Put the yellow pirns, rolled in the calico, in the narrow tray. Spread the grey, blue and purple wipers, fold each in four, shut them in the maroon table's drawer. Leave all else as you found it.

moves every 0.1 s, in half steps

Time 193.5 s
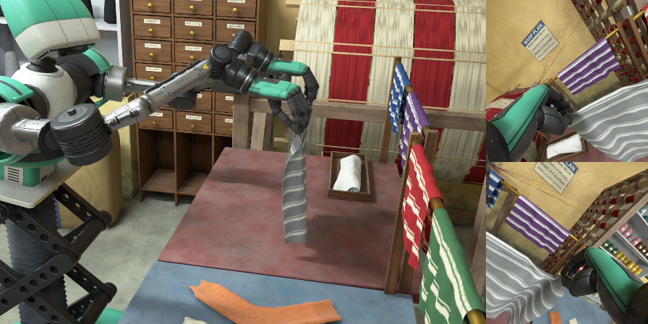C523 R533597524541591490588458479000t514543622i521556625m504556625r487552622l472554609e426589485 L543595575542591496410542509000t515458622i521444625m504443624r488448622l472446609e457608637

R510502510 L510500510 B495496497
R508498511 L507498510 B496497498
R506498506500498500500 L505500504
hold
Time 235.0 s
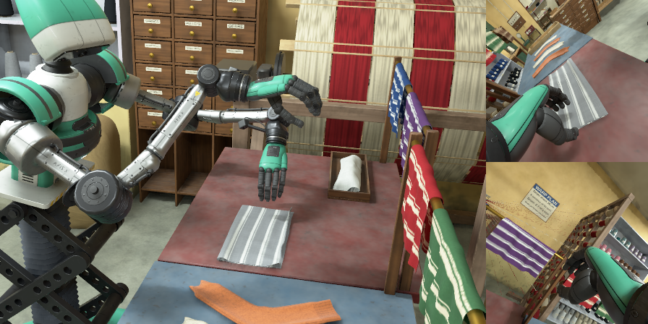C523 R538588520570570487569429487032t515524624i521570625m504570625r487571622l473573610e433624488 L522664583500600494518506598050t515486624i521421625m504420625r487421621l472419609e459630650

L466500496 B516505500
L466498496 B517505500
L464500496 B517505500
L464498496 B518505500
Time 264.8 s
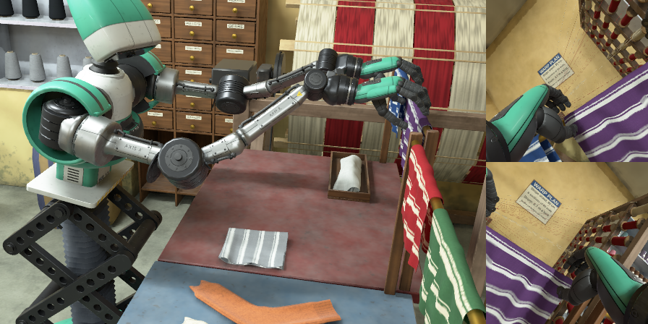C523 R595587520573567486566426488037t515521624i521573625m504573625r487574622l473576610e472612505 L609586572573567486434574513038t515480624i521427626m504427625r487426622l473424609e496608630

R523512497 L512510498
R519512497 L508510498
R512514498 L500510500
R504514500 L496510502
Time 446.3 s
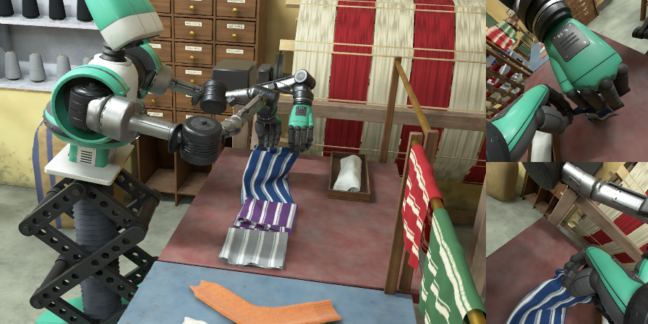C523 R520653640500600500515500599001t515542622i521557625m505558624r488554622l472556610e479612542 L546651636500600500515500599000t516457622i520443625m504442625r488447622l472445609e480627689

hold
hold
hold
hold
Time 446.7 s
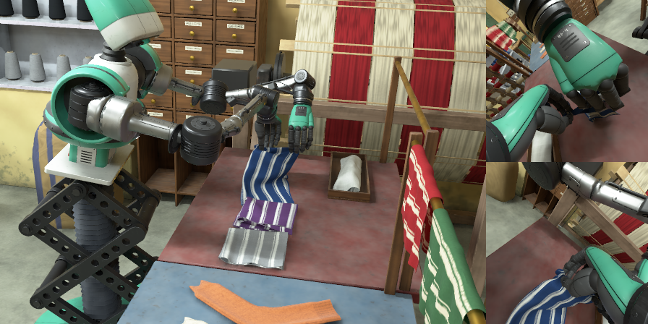C523 R520653640500600500515500599001t515542622i521557625m505558624r488554622l472556610e479612542 L546651636500600500515500599000t516457622i520443625m504442625r488447622l472445609e480627689

hold
hold
hold
R498498496 L498498496
R494498494 L496498493
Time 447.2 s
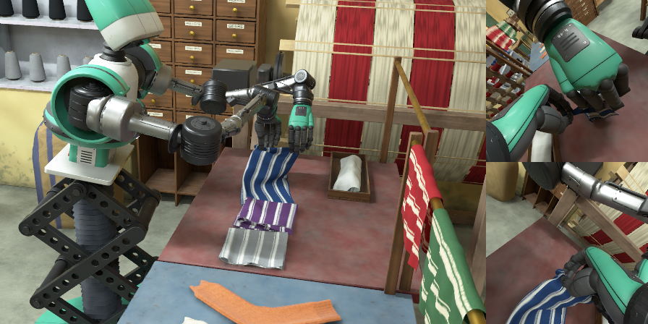C523 R520653639500600500515500599001t515542622i521557625m505558624r488554622l472556610e479612542 L546651636500600500515500599000t516457622i520443625m504442625r488447622l472445609e480627689

R491498487 L492500486
R488500482 L488500482
R486500474500498500500 L484500474500498500500
R484500470 L480500470500496500500
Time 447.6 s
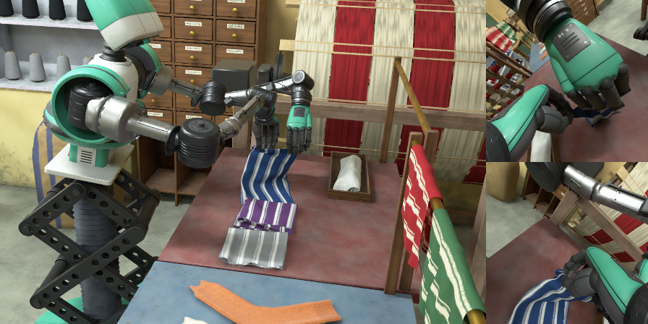C523 R518653636501600500515500599001t515542622i521557625m505558624r488554622l472556610e477613538 L544651632500600500515500599000t516457622i520443625m504442625r488447622l472445609e479629688

R482500466501496502500 L479502466
R479500466 L481502465500498500500
R480504463498498501500 L483506464500498500500
R483508464498498501500 L485508463
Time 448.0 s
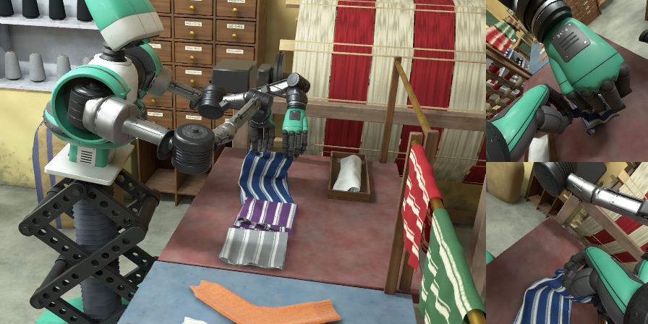C523 R514653629500600500513500599001t515542622i521557625m505558624r488554622l472556610e474614531 L540651625500600500513500599000t516457622i520443625m504442625r488447622l472445609e478631687

R487512464 L486510462500498500500
R492514464500498500500e483500468 L491514462
R495516464500498500500 L495518464500498500500
R496518466 L496520466
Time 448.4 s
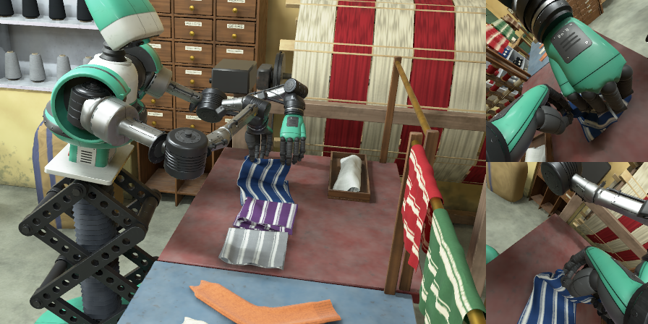C523 R512656622500600500511500599001t515542622i521557625m505558624r488554622l472556610e471614524 L538654618500600500511500599000t516457622i520443625m504442625r488447622l472445609e478633683

R496522468498498501500 L496520466499498498500
R497522470498498501500 L496522468
R498522471 L498522471
R499522473 L499522473
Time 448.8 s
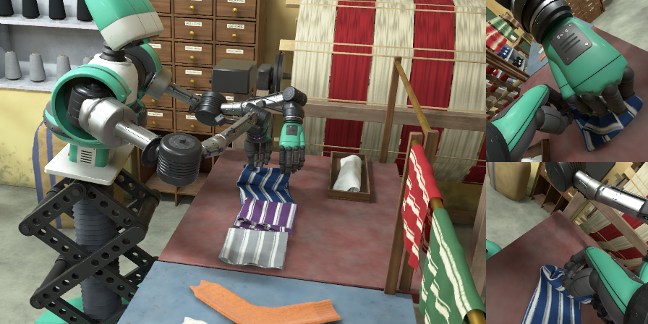C523 R512661615500600500510500599001t515542622i521557625m505558624r488554622l472556610e468616520 L537659611500600500511500599000t516457622i520443625m504442625r488447622l472445609e478635680

R499524478 L499522478
R500524482 L498522479
R499524485 L500522482500498500500
R499522485 L500522484
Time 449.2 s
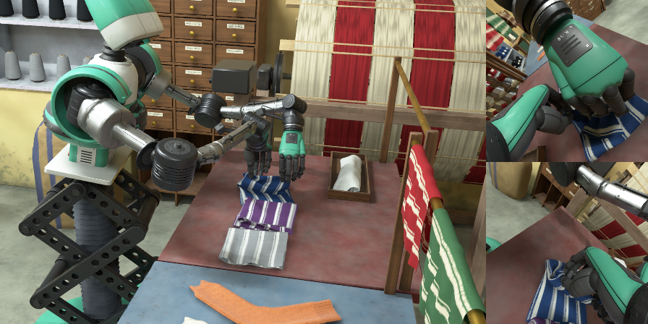C523 R512666611500600500510500599001t515542622i521557625m505558624r488554622l472556610e465618518 L537663607500600500510500599000t516457622i520443625m504442625r488447622l472445609e477636677

R500522487 L499522485
R501520488 L499520485
R501518488 L500516487
R500514491 L500512491
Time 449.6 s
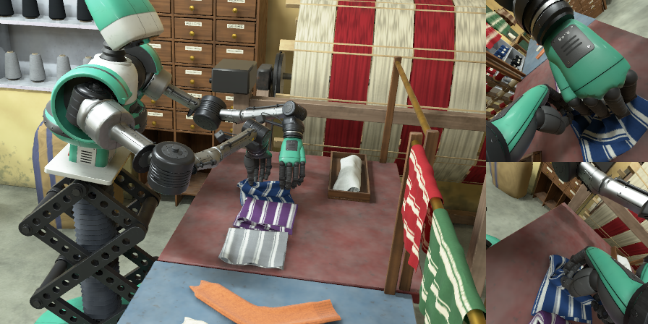C523 R512670609500600500510500599001t515542622i521557625m505558624r488554622l472556610e464620516 L537668604500600500510500600000t516457622i520443625m504442625r488447622l472445609e477637675

R499510494 L499510494
R501506497 L500506496
hold
hold
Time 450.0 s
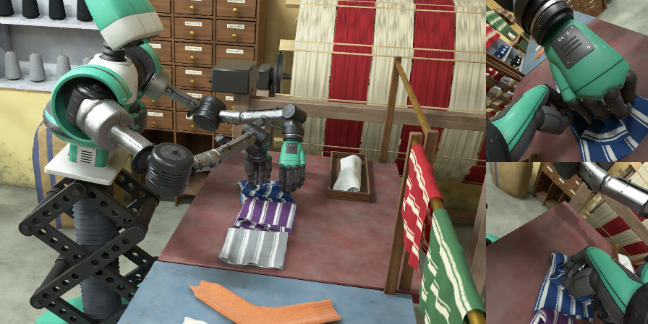C523 R512671608500600500510500599001t515542622i521557625m505558624r488554622l472556610e463620516 L537669603500600500510500600000t516457622i520443625m504442625r488447622l472445609e477637674

hold
R498500496500498500500t501506498i500495499 L499500498497500499500t501494498m500502499r500499500l500499500
R499500494497498499500t500499500i500499500m500501501r500503500l500504500 L500500496494498501500t500501500i500502499m500500499r500496500l500496500
R499500494496498500500t500491502i500504501m499505501r500508500l500508500 L499500494494498501500t500510502i500495501m500496501r500490500l499491500
R499498494496498500500t500491502m499504501l501506499 L499500494494498501500i500496501m500497501r500492500l500494500
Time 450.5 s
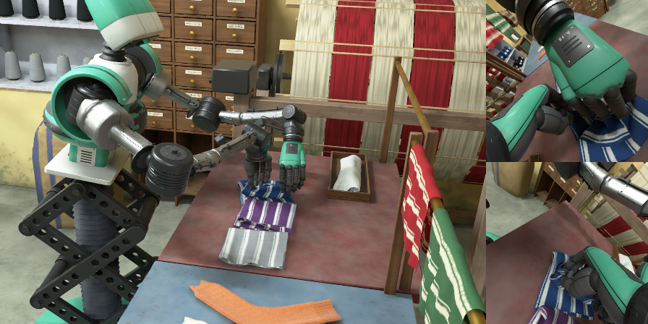C523 R512671607500600498509502600004t515539623i521558625m504559625r488557622l472560610e463620516 L537669602500600497509503600002t515459623i521443625m504441624r488443622l472441609e476638674

R499498494496496500500t500486502i500510501m500508501r500508500l501507500 L499500494494498501500t500515502i501490501m500492501r500492499l499490500
R499498494t500495501i500503500m500501500r500503500l500503500 L499500494493498499500t499505501i500497500m500498500r500498500l501497500
R500498496496498500500t500493500i500506500m500506500r500507500l500507500 L499500494493498499500t500507500i500493500m500494500r500493500l501493500
R499498494496498500500t500499500i500500499m500501500r500502500l500502500 L500500496494496501500t500501500i500499500m500499500r500498500l501499500
